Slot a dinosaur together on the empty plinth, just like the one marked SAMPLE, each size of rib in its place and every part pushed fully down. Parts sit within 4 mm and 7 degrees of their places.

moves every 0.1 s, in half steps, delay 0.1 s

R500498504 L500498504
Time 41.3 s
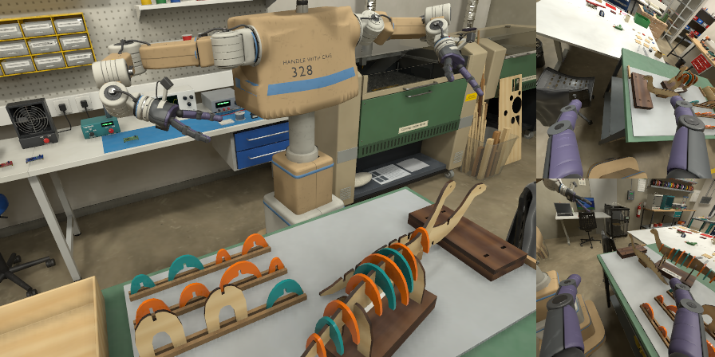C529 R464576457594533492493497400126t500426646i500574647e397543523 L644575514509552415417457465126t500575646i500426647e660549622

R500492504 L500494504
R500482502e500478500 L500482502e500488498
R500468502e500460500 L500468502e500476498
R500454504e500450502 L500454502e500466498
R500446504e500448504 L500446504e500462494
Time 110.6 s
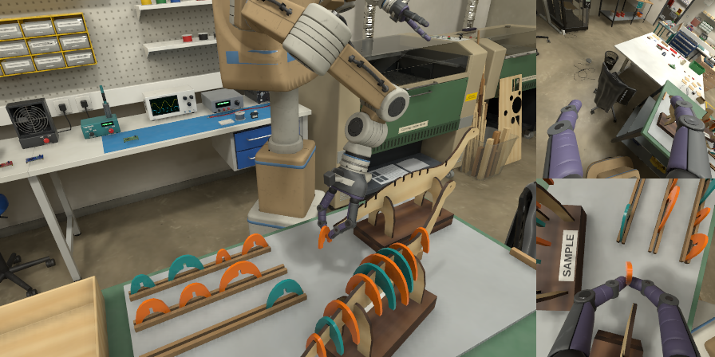C529 R535622410468590470431499572000t500495644i500511645e526521415 L636545578561552440457457420126t500575646i500426647e580521671

R584468510500464500500e565470537
R584468515498462499500
R582466520498462499500
R578468525500464500500
R578466531500464500500
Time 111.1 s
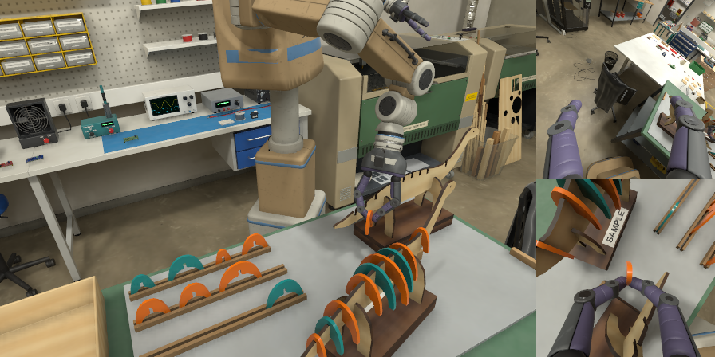C529 R558614413479589460410499544000t500495644i500511645e540514424 L636545578561552440457457420126t500575646i500426647e579520671

R573466538499464502500
R571466544500464500500
R567468549500464500500
R565466554498462499500
R560468557498464499500
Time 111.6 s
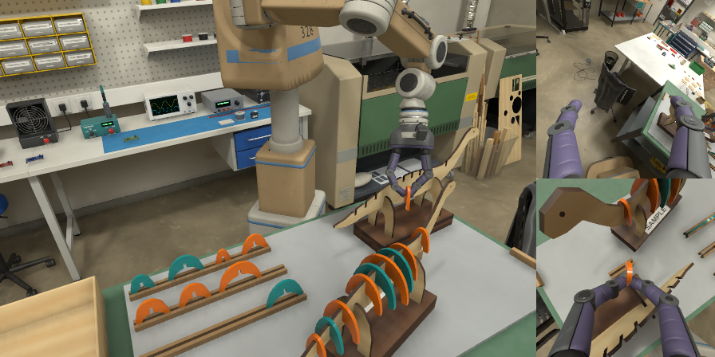C529 R579605425493589456401498512000t500495644i500511645e550509436 L636545578561552440458457420126t500575646i500426647e579520671

R554468561500464500500e535468556
R553468565502464501500e530460556
R551470568502462501500
R549474570500464500500
R552476573500466500500
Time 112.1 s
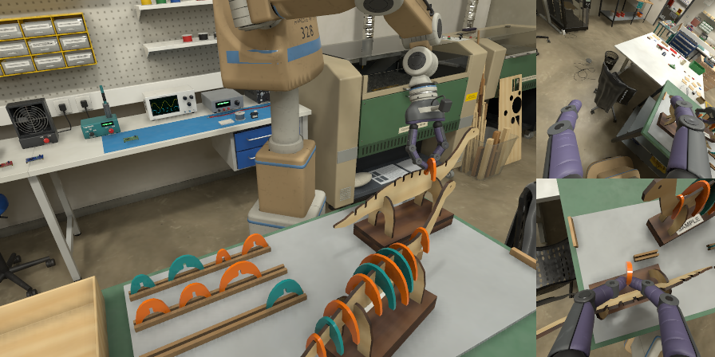C529 R596597444509589456403497475000t500495644i500511645e557502449 L636545578560552440457457420126t500575646i500426647e580521671

R554480578500468500500
R553492575500472500500
R549510570500480500500
R535526549501490498500
R518538526501496498500
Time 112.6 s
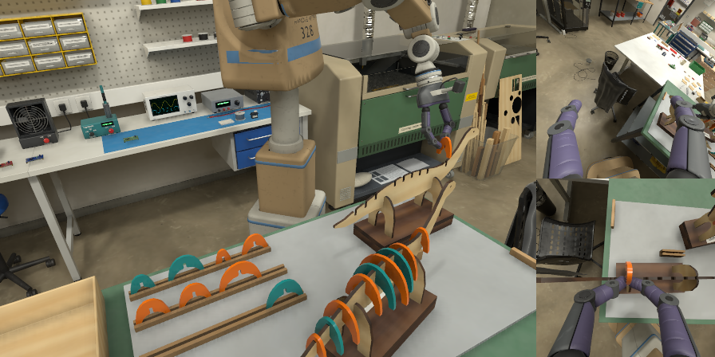C529 R609597462517589458411496455000t500495644i500511645e563505466 L636545578561552440458457420126t500575646i500426647e580521670

R504540508
R498530499
R496516499
R496504499
hold
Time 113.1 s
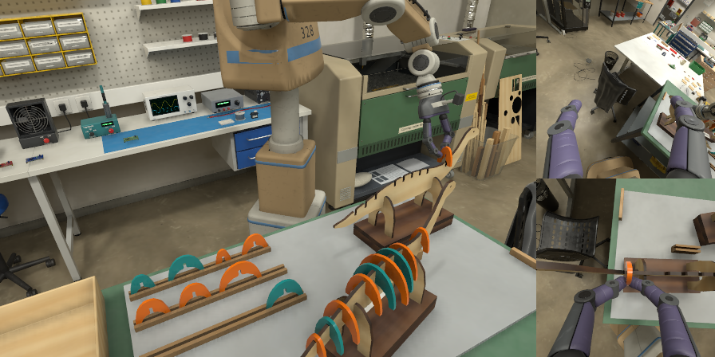C529 R611605464518589458411496454000t500495644i500511645e563511468 L636545578560552440457457420126t500575646i500426647e580521670

hold
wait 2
R494498498
R493498495
hold
hold
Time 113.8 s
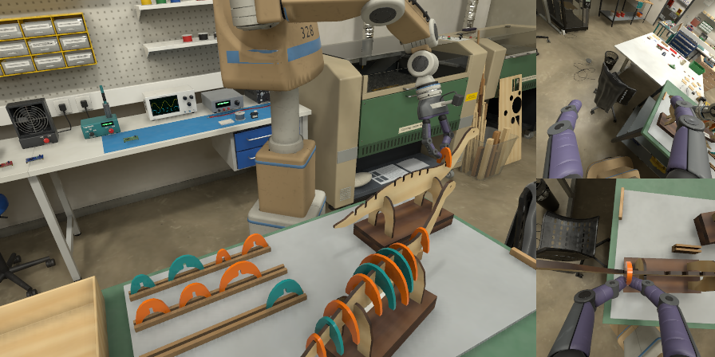C529 R611605463518589458411497454000t500495644i500511645e563511468 L636545578560552440457457420126t500575646i500426647e580521670

hold
R498500499
R501502498
R501504498499498502500
R498506499
R498508499500500500500
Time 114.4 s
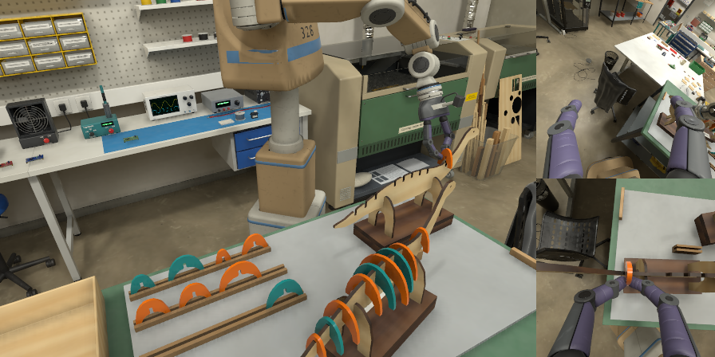C529 R612606463517589458412496454000t500495644i500511645e563512469 L636545578560552440457457420126t500575646i500426647e580521670

R498506499
R496506499
R496508499e499518502
R496508499e498520499
R496508499e496518499
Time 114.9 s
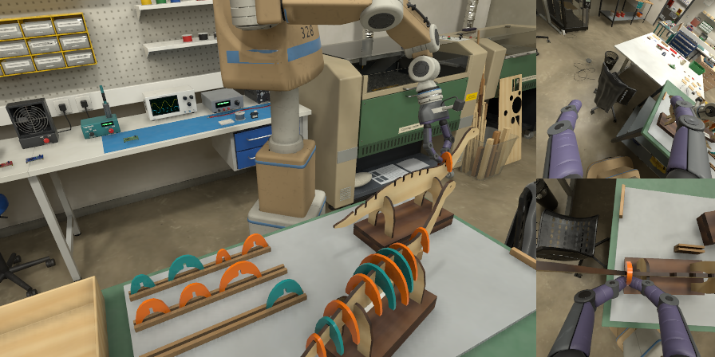C529 R612609464517589458411496454000t500495644i500511645e563515469 L636545578560552440457457420126t500575646i500426647e580521670

R494508498
R494508498
R496508499
R496506499
R496506499
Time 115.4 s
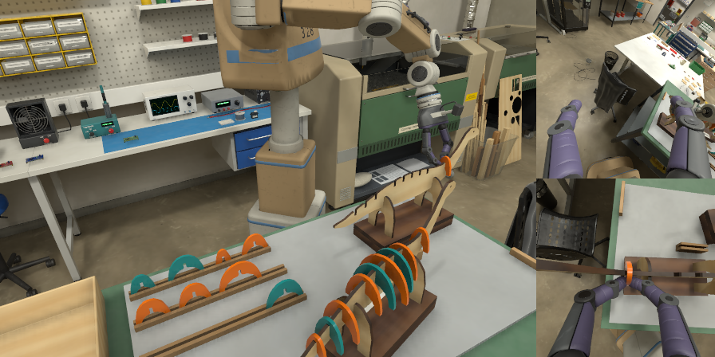C529 R612612463517589458411496454000t500495644i500511645e563518469 L636545578561552440457457420126t500575646i500426647e580521671

R494506498
R494504498
hold
hold
hold
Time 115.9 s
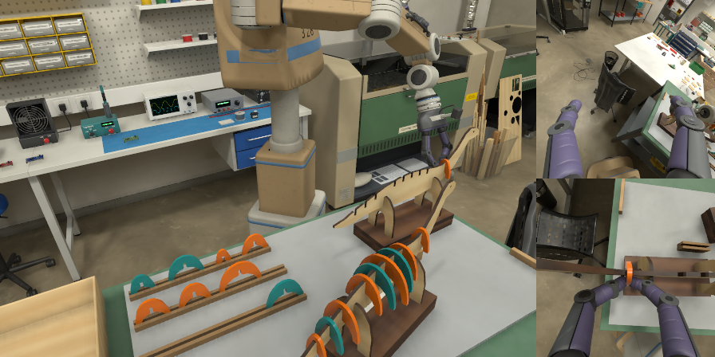C529 R612614463517589458411496454000t500495644i500511645e563519469 L636545578560552440457457420126t500575646i500426647e580521671

Rt500511494i500482492
Rt500501500i500499500
Rt500498500i500502500
Rt500498500i500503500
hold
hold
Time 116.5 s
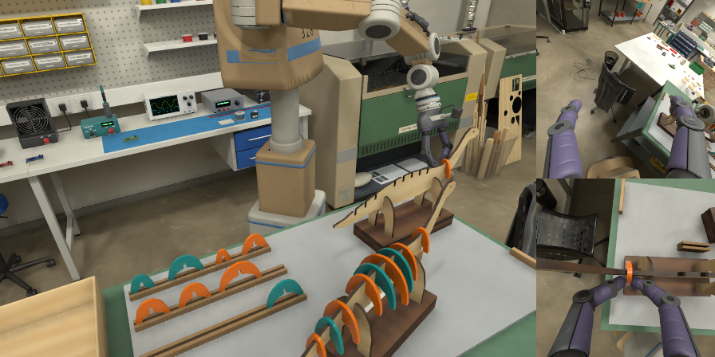C529 R612613463518589458411496454006t500492645i500514646e563519469 L636545578560552440457457420126t500575646i500426647e580521671

R493488502
R486472508i500497500
R475462510t500497500
R459464506500502500500t500496500i500498500
R437472498500510500500t500495501i500501501
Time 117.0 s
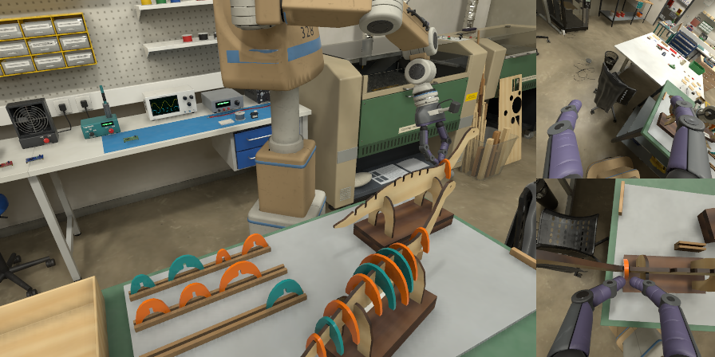C529 R607607465518589458411496454006t500489645i500512646e563514466 L636545578560552440457457420126t500575646i500426647e580521671

R414488485500518500500t500496501e494474466
R405498475502526501500i500502501e492470476
R410504473502534501500e494478481
R414508474500538500500t500499500e495490485
R420510474500538500500e496500488
